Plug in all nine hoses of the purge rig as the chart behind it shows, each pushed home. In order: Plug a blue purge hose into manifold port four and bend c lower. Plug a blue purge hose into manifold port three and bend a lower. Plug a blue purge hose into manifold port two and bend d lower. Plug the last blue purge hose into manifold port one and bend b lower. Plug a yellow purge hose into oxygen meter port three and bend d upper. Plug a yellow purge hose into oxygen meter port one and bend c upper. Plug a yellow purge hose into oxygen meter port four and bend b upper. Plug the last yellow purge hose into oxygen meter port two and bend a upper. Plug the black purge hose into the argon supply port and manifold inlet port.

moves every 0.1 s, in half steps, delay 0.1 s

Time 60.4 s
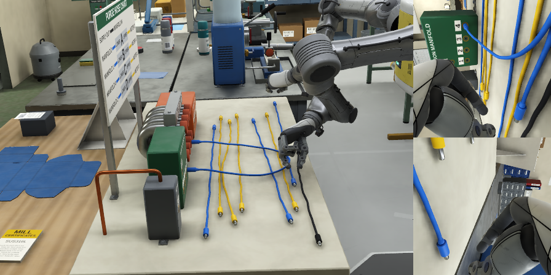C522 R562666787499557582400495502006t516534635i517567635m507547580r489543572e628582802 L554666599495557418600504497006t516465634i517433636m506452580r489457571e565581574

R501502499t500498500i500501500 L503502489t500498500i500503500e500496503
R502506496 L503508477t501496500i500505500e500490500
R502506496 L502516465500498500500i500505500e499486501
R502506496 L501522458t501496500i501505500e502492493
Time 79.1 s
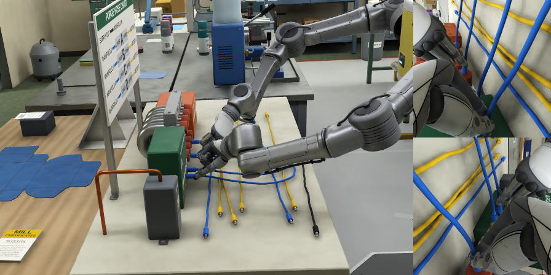C522 R484669635424565504498504400000t517544635i518561637m507547576r489544568e568598721 L483670597424564499497496400000t517458636i518441637m507452569r489454562e591613537

Lt506458479i509542476r500500499
Lt506457478i509543475m500500499
R470506506 L477502499t506456477i509544474
R479506504 L483502500t506456477m500499499
R487506504 L490502501t506457477
R493506501 L496502501t506457477r499499499
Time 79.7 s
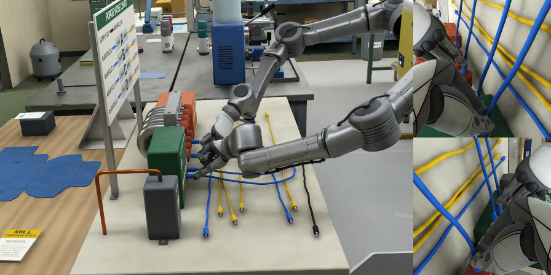C522 R484669635424565505498504400000t517544635i518561637m507547576r489544568e568598721 L483670597423564499497496400000t517458636i518441637m507451568r489454561e591613536

R497506500t501510497i501489497m500500501 L497500500t505461480i508540478r499500500
R497504500t500503498i500496498m500500503r500500502 L499500501t502478490i504522489m500502505r500502504
R499504501t499495499i499504499m500500504r500500503 L500500500t500499497i500500497m500500507r501503507
R501504501t499493499i499507499r500500503 L501500501t499507499i499492499m500502509r500501506
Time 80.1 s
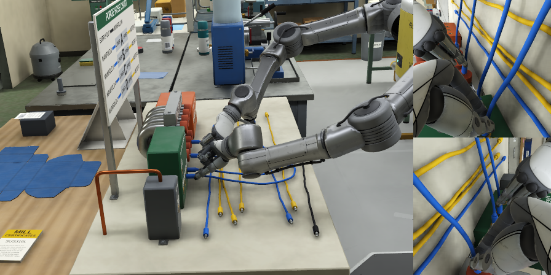C522 R485669635424565505497504400000t517541635i517560636m507547578r489544569e568598722 L483670597423564499498496400000t517459635i517441636m507452571r489455563e592612535

R504502502t499492499i499507499m500500502 L504498502t499508499i499492499m500501507r500501506
R507494502t499494499 L510492502t499508500i499492500r500500505
R513484502t500496499i500502500 L516484502t499503500i499497500m500500502
R518472502t500499500 L518472505
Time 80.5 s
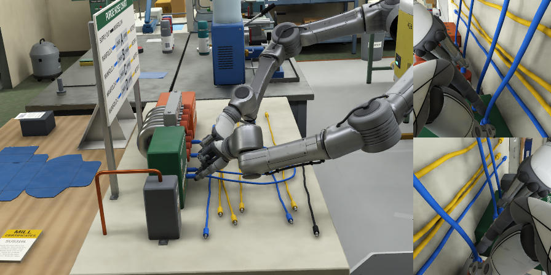C522 R485669635424565505497504400007t516533634i517567635m507547580r489544571e568597723 L483669597423564499498496400008t516467634i517432635m507453579r489456571e592612534

R518466502t500501500 L518464502t500498500
R517466500e494464500 L516464502i500501500
R513474502e496472498 L513474502
R507486502e499490499
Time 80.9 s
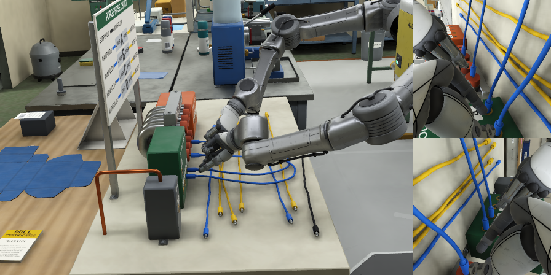C522 R489662634423564505498504400007t516534634i517567635m507547580r489544571e567590725 L487663597423564499498496400007t516466634i517433635m507453580r489456571e594606530

R503496503e500502497
Re499502493
L503496503
hold
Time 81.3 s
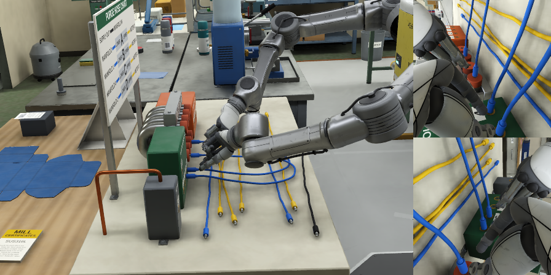C522 R489662635424564505498504400007t516534634i517567635m507547580r489544571e567588725 L487662597423564499498496400006t516465634i517433635m507453580r489456571e594604529

hold
R499516501t500498500i500502500
R493534501
R491536503
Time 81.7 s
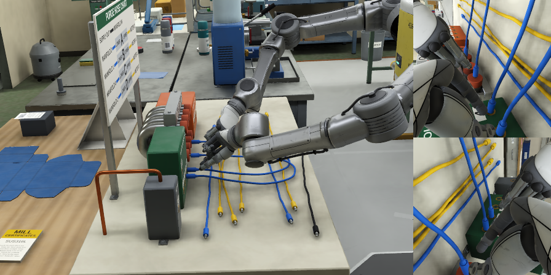C522 R488665635424565505498504400008t516533634i517568635m507547580r489544571e567590725 L487662597423564499498496400006t516465634i517433635m507453580r489456571e594604529

R494526503i499501500
R500512503
R503504503t500501500i499499500
R501500501t500504500i500496500
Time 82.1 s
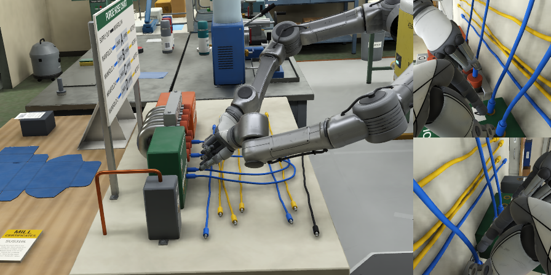C522 R487670635424565505498504400010t516532634i516568635m507547580r489544571e568596723 L487662597423564499498496400006t516465634i517433635m507453580r489456571e594604529

hold
R500498503i501495500
Rt500503500i500496500
Rt500503500i500496500
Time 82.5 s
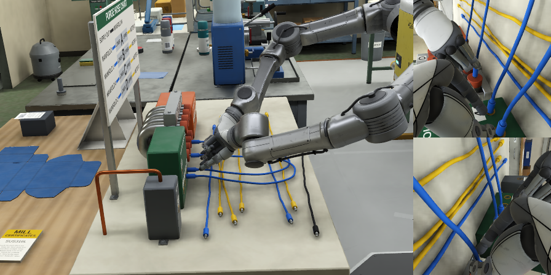C522 R486670635424565505498504400003t516536634i517563635m507547580r489544571e568597723 L487662597423564499498496400006t516465634i517433635m507453580r489456571e594604529

R501498501i500496500
R500498500t501503500i501495500
R499498501t501503500i501495500
R493496504t501503501i501495500
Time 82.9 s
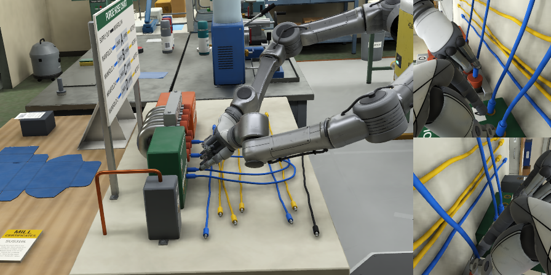C522 R486670635424565505498504400000t517538634i518559636m507547580r489544571e568597723 L487662597423564499498496400006t516465634i517433635m507453580r489456571e594604529

R487496507t500499500i501494499
R483498508t501514495i502484494m500500499r500500499 L501498501
R481498509t504530487i506469485m500500496r500500497
R477496511t505541479i508460476
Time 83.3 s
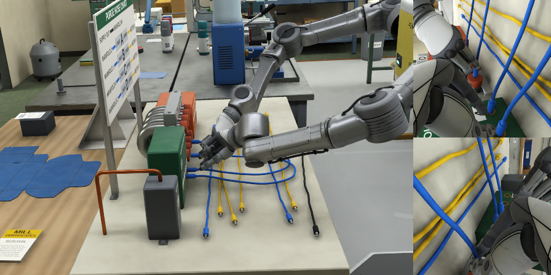C522 R485670635424565504498504400000t516538634i518557636m507547580r489544571e568598722 L487662597423564499498496400006t516465634i517433635m507453580r489456571e594604529

R473496512t505541480m500500497r500500497
R470498512t505540480m500500497r500500497
R470498509t505540480m500500497r500500497
R474500505t505539480m500500497r500501497
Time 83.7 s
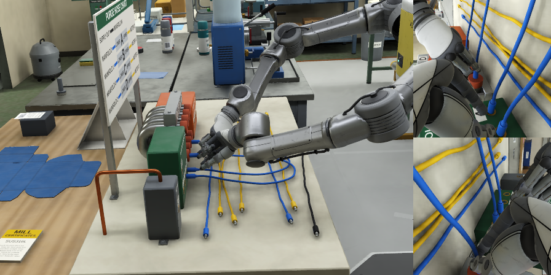C522 R483670635424565504498504400000t517540634i518557636m507547574r489544566e568598721 L488662597423564499498496400006t516465634i517433635m507453580r489456571e594605529

R474498505t505539480m500500497r500501497
R476500504t505539480m500500497r500501497
R474500502t505539480m500500497r500501497
R474500505t505539480m500500497
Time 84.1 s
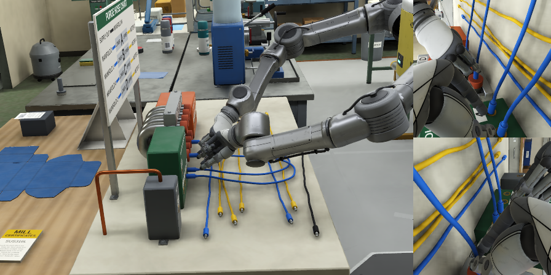C522 R483670635424565504498504400000t517539634i518557636m507547571r489545563e568598720 L488662597423564499498496400006t516465634i517433635m507453580r489456571e593605530

R474498508t505539480m500501497r500501498
Rt505539480r500501499
R474500508t505539480
Rt505539480
Rt505539480
R476498506t505539480
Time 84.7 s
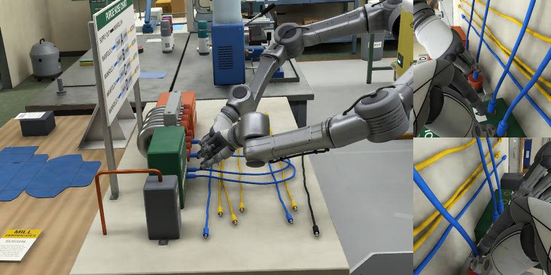C522 R483670635424565504498504400000t517540634i518557636m507548568r489546560e568598720 L488662597423564499498496400006t516465634i517433635m507453580r489456571e593605529

R481498507t505539480
R489498505t505539480
R493498504t505539480
R496498504t505539481i508461477
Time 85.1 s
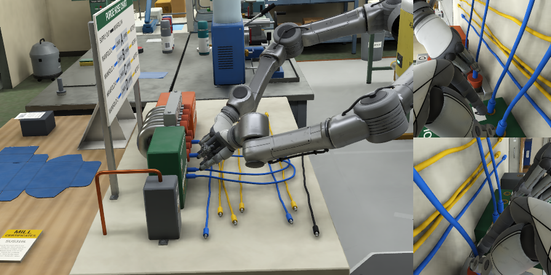C522 R483670635424565505498504400000t517540634i518557636m507548568r489546560e568598721 L487662597423564499498496400006t516465634i517433635m507453580r489456571e593605529

R498498504t503529487i505471485m500500503r500499502
R500498503t501510496i501492495m500498507r500497507
R500498503t499497500i498508499m500499508r500499508
R503498503t499495500i498510499m500500507r500500507
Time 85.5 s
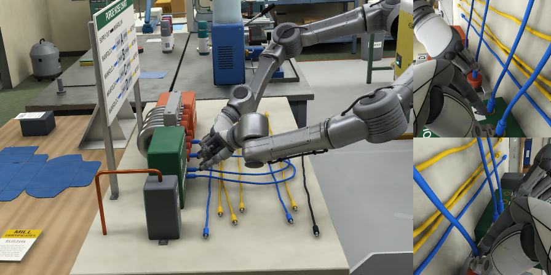C522 R483670635424565505497504400000t517539634i518558636m507547573r489544565e568598722 L487662597423564499498496400006t516465634i517433635m507453580r489456571e594604529

R507494502t499494501i499510500m500501504r500499505
R511490500r500499503
R514480500t500498500i500502500m500500502
R517470500t500501500i500499501
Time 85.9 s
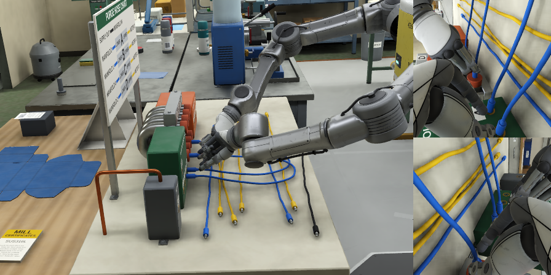C522 R485669635424565505497504400008t516533635i517568635m507548578r489543571e568597722 L487662597423564499498496400006t516465634i517433635m507453580r489456571e594604529

R518464502
R516466502i500499500m500499501
R510480502
R504492502
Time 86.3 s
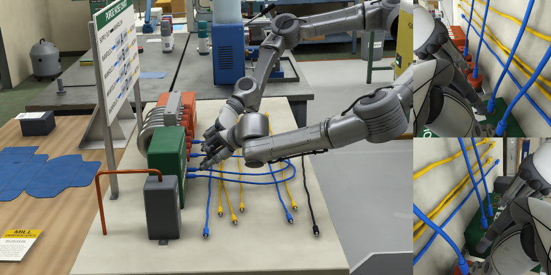C522 R488662635424564505498504400006t516534635i517567636m507547580r489544571e567590725 L487662597423564499498496400006t516465634i517433635m507453580r489456571e594604529

hold
hold
R516490502500506500500
R530480502497514500500
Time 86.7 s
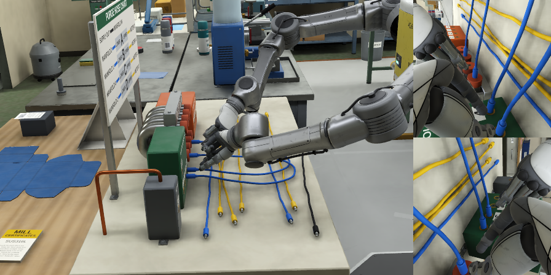C522 R489661635424565506496504400006t516535635i517567635m507547580r489544571e566587725 L487662597423564499498496400006t516465634i517433635m507453580r489456571e594604529

R548476504497520500500e497464500
R566474506499524499500
R583476512497530497500
R596478517497534497500
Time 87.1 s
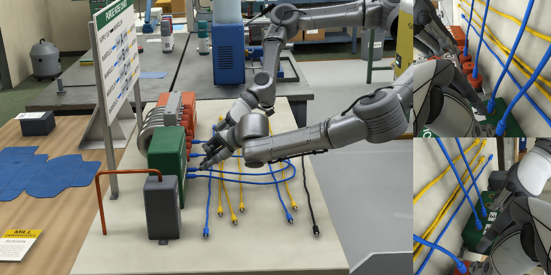C522 R500657636426565516481502402006t516535635i517567635m507547580r489544571e566581726 L487662597423564499498496400006t516465634i517433635m507453580r489456571e594604529

R601484523499532499500e497484497
R603490527499530499500e500490497
R600494530499530499500e500504497
R600496533499530499500e499514493
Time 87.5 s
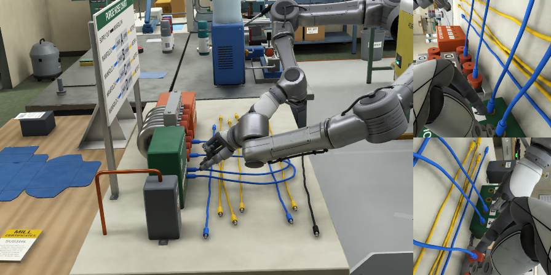C522 R524654643433567532456500410006t516535635i517567635m507547580r489544571e566577727 L487662597423564499498496400006t516465634i517433635m507453580r489456571e594604529

R599500535499528499500e499520490
R599500535497526500500e499524487
R599502535497526500500e499530484
R599504535500526500500e499540482
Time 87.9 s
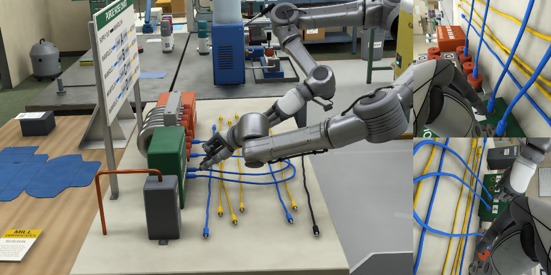C522 R543654650440568541441498419006t516535635i517567635m507547580r489544571e566580727 L487662597423564499498496400006t516465634i517433635m507453580r489456571e594604529

R599504535500526500500e501548477
R599508535499526499500e505560473
R595512534499526499500e501538458
R591516529499526499500e489448398
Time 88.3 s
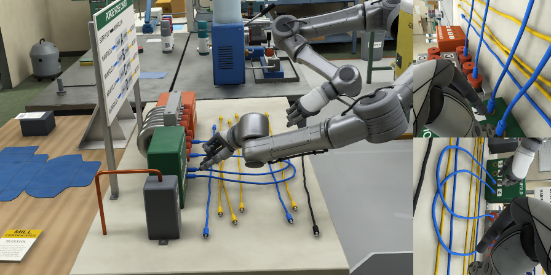C522 R565655658449570550427497431006t516535635i517567635m507547580r489544571e567591723 L487662597423564499498496400006t516465634i517433635m507453580r489456571e594604529

R583530526500528500500e492404348
R574546526501530501500e506438354
R549560517500524500500e514484393
R520568509499516499500e511520445
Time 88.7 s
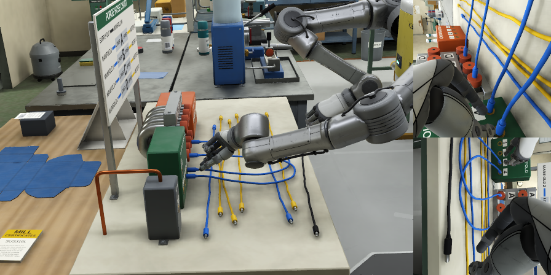C522 R582665664460570559415495448006t516535635i517567635m507547580r489544571e567580691 L487662596423564499498496400006t516465634i517433635m507453580r489456571e594604529

R505562506499510499500e508542482
R503550506e506538492
R503534500500502500500
R501522499
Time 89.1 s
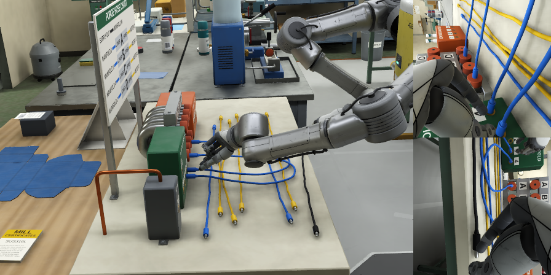C522 R582676665463570560412495452006t516535635i517567635m507547580r489544571e568587689 L487662597423564499498496400006t516465634i517433635m507453580r489456571e593604529

R494512500
R486506502499500499500
R479502504
R476500504e494494525
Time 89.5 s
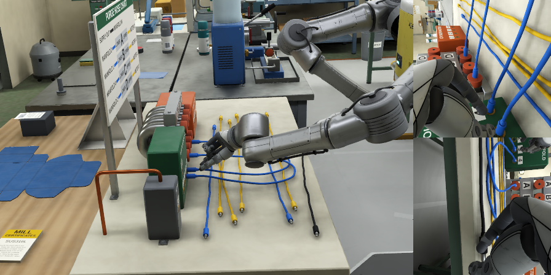C522 R580679664463570561412495452006t516535635i517567635m507547580r489544571e568589689 L487662597423564499498496400006t516465634i517433635m507453580r489456571e594604529

R474498502e495496524
R477498502
R480498502
R486498502
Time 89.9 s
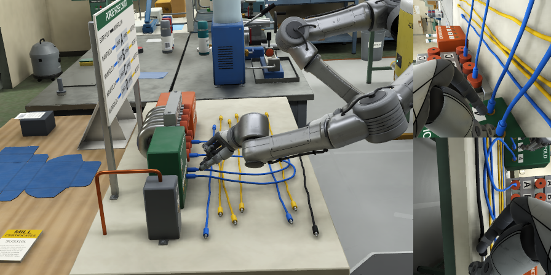C522 R574679665463571561412495452006t516535635i517566635m507547580r489544571e567587693 L487662597423564499498496400006t516465634i517433635m507453580r489456571e594604529

R493498501
hold
hold
hold
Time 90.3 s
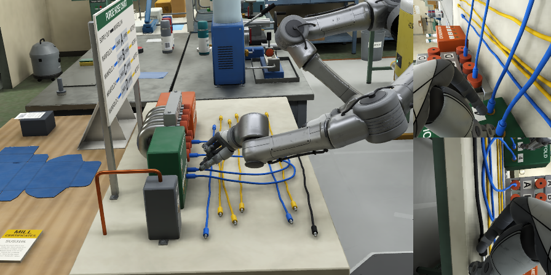C522 R573679664463571561412495452006t516535635i517567635m507547580r489544571e567586694 L487662597423564499498496400006t516465634i517433635m507453580r489456571e594604529

hold
R490488510 L506494503500498500500
R477476519500502500500 L510492505500494500500
R465464530501504501500 L513488505499490501500
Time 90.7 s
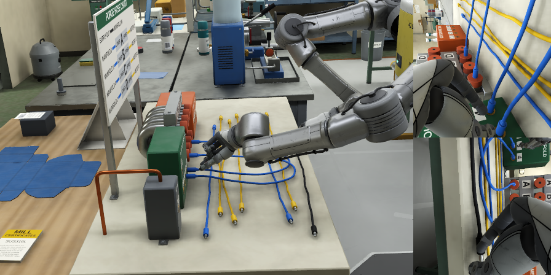C522 R570676666464570561412495453006t516535635i517566635m507547580r489544571e566583697 L488662597423564498500496400006t516465634i517433635m507453580r489456571e594602528

R455458537501506501500e490442542 L515486505500486503500
R442450544501506501500e496430551 L520486506501480501500e496482498
R435448550503508500500e500428558 L524486511501476501500e460382521
R439454549503510500500e503440555 L522490506501472501500e442334546
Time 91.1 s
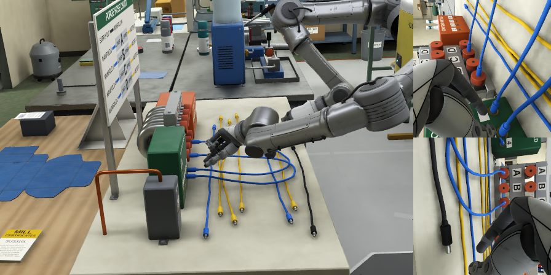C522 R557666675466569564410496457006t516535635i517567635m507547580r489544571e565568708 L491660599423563489511497401006t516465634i517433635m507453580r489456571e590590528

R444462545503510503500e504452545 L523486495501466501500e443346559
R445468544503510503500e506462538 L524494485500460500500e459392558
R445472541504510502500e506468536 L520494486499462501500e470440550
R447476539504512502500e506476533 L517500489499464501500e478474538
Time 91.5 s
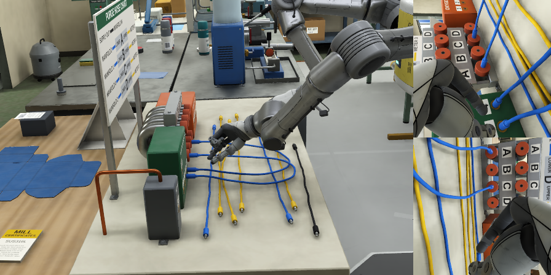C522 R546660684470568567407496464006t516535635i517567635m507547580r489544571e566561715 L495657598427562473534499406006t516465634i517433635m507453580r489456571e583567537

R445482541503512503500e505488534 L513502482499464501500e485496525
R445488541503512503500e503508547 L509504472499464501500e491510511
R444492542504512502500e503516547 L504502460499464501500e497520500
R442496544504512502500 L500502450498464504500e503530489
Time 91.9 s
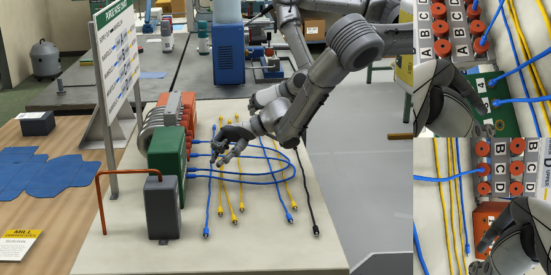C522 R534656693476565572404496473006t516535635i517567635m507547580r489544571e567558723 L497658591436561454558500419006t516465634i517433635m507453580r489456571e580564541

R442498544504510502500e503520535 L495502439498464504500e508540482
R442500544503510503500e503532538 L491504426500464503500e509538480
R442506544503512503500 L487504419500464503500e506524489
R442506544504512502500 L484502413498464504500e503514494
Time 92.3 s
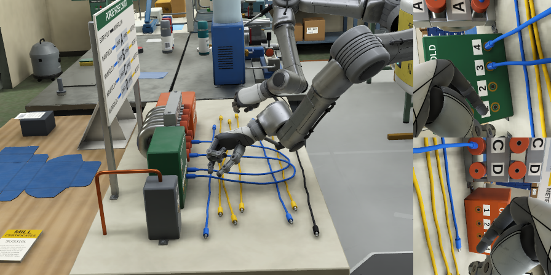C522 R519657704484563576402496483006t516535635i517567635m507547580r489544571e568563732 L495658572452560436580501440006t516465634i517433635m507453580r489456571e583570536

R442508544504510502500e500536517 L481504410498464504500e500514500
R445510541504510502500e501548521 L480504412498464504500e496516501
R446514542504512502500e498540507 L481506416497464503500e493518507
R449516540503510503500e496532493 L484512422497464503500e488520514
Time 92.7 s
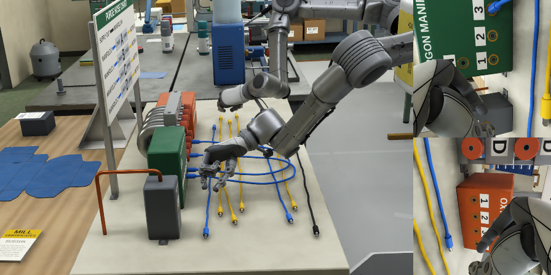C522 R506659713491560580400496492006t516535635i517567635m507547580r489544571e568570735 L492660552470559425594502465006t516465634i517433635m507453580r489456571e583573536

R454518535501510501500 L484514425498466504500e484526521
R462520530503510500500 L486516436498468504500
R468518525504508502500 L489516450499472501500
R478518518501506501500 L493514463499476501500
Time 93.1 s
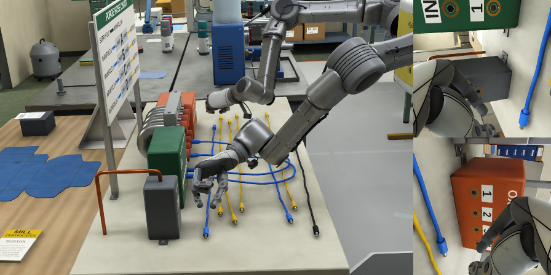C522 R497663719497558581400496499006t516535635i517567635m507547580r489544571e567574733 L489663538487558420599504486006t516465634i517433635m507453580r489456571e581577538

R487512512501504501500 L495510477499482501500
R494506508501504501500 L497506489499490501500
R498502504
L501498501
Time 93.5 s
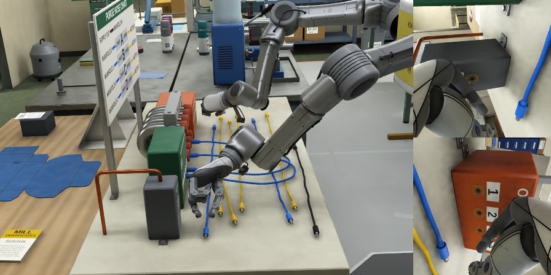C522 R494666722500557582400496503006t516535635i517567635m507547580r489544571e567579731 L488666533496557418600504498006t516465634i517433635m507453580r489456571e579581541

hold
hold
R503506500500498500500 L501504504t500503500i500497500
R503516500 L501514507
R503524500500498500500 L503524509500502500500
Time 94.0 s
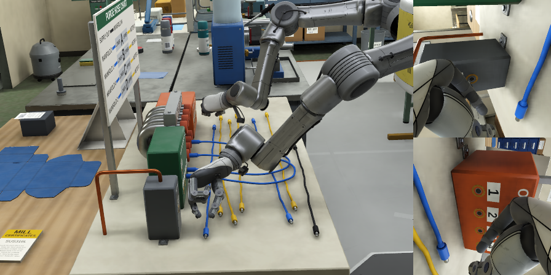C522 R494667721499557582400496502006t516535635i517567635m507547580r489544571e567581730 L488667533495557418600504498008t516467634i517432635m507453580r489456571e579583542

R500532500 L503532511500504500500
R501536501 L503536509
R503536500 L503534503e491532520
R504530502e504542499 L503528503e491528520
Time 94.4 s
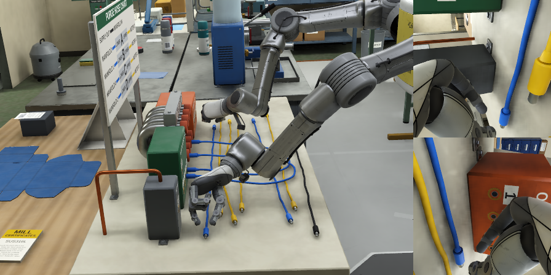C522 R494674721499557582400496502006t516535635i517567635m507547580r489544571e567587728 L488675534494557418600504496010t515468634i517430635m507453580r489456571e578588545

R503520503e506538503 L503520503e495520515
R503514503 L504512502
R501508501t501503500i500499500 L504508502t500499500
R503504503t501506500i500496500 L503504500t501495500i500503500
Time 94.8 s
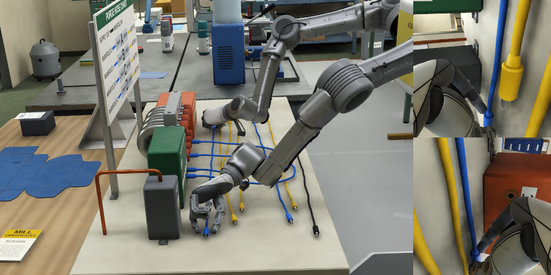C522 R494679721499557582400496502006t516535635i517567635m507547580r489544571e568592729 L488679535494557418600504496010t515468634i517430635m507453580r489456571e577591546

R504504504 L501500499t501496500
Rt501507499i500496500 Lt501496500i500503500
R501504504t501508497i501494498 Lt501495500i500504500
Rt502519493i503483494m500500497r500500497
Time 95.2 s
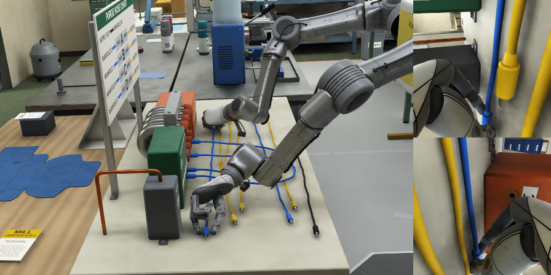C522 R494679721499557582400496502003t516537635i517564636m507547580r489544571e568592729 L488679534494557418600504496007t516466634i517433635m507453580r489456571e577591546

Rt503530487i505474488 L501502499t501495500i500504500
Rt504533486i505473487m500500496r500500497 Lt501493499i500504500
R501502501t504533486i505473487m500500497r500500497 Li500502500
R501496501t503532486m500500497r500500497 L500496500t501491497i501506498r500500499
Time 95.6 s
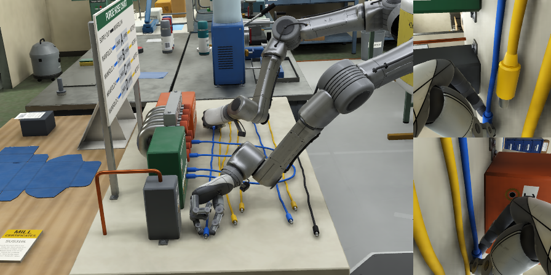C522 R494679721499557582400496502000t516538634i517562635m507547577r489544568e568592729 L488679534494557418600504496004t516465635i517436636m507453580r489456571e577591546

R501488501t504532486m500500497r500500497 L501488501t502480493i503517493m500500497r500500497
R501476501t503528488i504475488m500500497r500501497 L501474501t503472488i505526488
R503464500t502520493i503483493m500500497r500501497 L504462502t501481493i503518492m500500496r500500497
R504460499t501515495i501488495m500500497r500501497 L507458504t501487496i502513495m500500497r500500497
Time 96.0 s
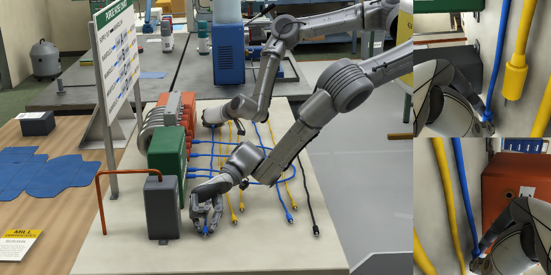C522 R494677721499557582400496501000t517539634i518562635m507547573r489544565e568590730 L488677534494557418600504496000t517462634i517437635m507453578r489456569e578589545

R504464499t501515495m500500497r500501497 L504462504t501487496m500500497r500500497
R503478500t502515495m500500497 L501478504t501486496m500500497r500500497
Rt501514495m500501497r500501498 L501492501t501486495m500500497r500499497
Rt501514495i502486495r500501499 Lt501486495m500500497r500499497
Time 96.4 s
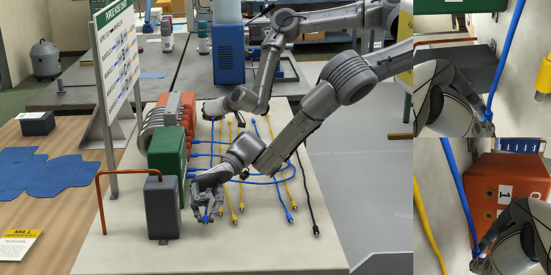C522 R494670721499557582400496501000t517539634i517564635m507547570r489545561e568586732 L488670535494557418600504496001t516462634i517437635m507453574r489456565e578585543

Rt501514495m500501499 Lt501486495m500500497r500499497
Rt501514495 Lt501486496m500500497r500499497
Rt501514495 Lt501486496m500500497
Rt501514496 L503496500t501486496m500499498r500499499
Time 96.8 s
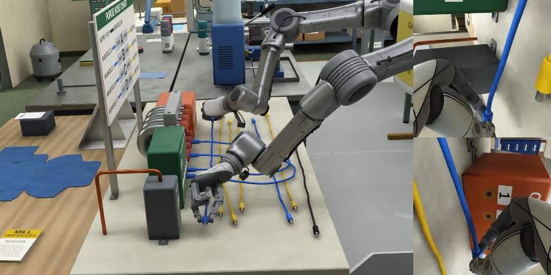C522 R494670721499557582400496501001t517539634i517564635m507548568r489546560e568586732 L488670535494557418600504496001t516462634i517437635m507453570r489454561e578585543

Rt501514496 Lt501486495m500499498
Rt501514496 Lt501486495
Rt501514495 Lt501486495
Rt501514495 Lt501486496
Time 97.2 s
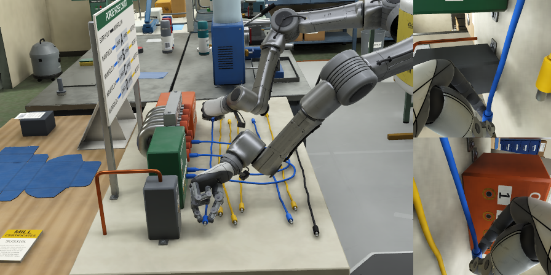C522 R494670721499557582400496501001t517539634i517564635m507548568r489546560e568586732 L488670535494557418600504496001t516462634i517437635m507451568r489454561e578585543

Rt501514495 Lt500486496
R511496503t501514495 L511494500t500486496
R527490502t501514495e501488507 L527488499t500486495
R545486501t501514495e502482514 L545486501t500486495e510482482
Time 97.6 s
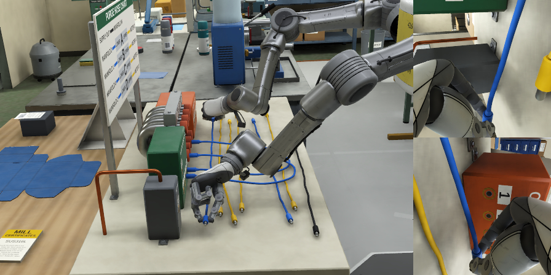C522 R495670721499557582400496501001t517539634i517564635m507548568r489546560e568585733 L489670535494557418600504496002t516462634i517437635m507451568r489454561e579584542

R564488500t501516495i503484495e504484521 L565486499t500486495e518478475
R578492501500500500500t501519493i503481493e505488526 L581490498t501483494i503516494e525482468
R591494500t502522492i504479492e506488524 L592492498t501480493i503519492e527484461
R598496499t502525490i504476489e508494526 L599496497500498500500t502477492i504522491e532488461
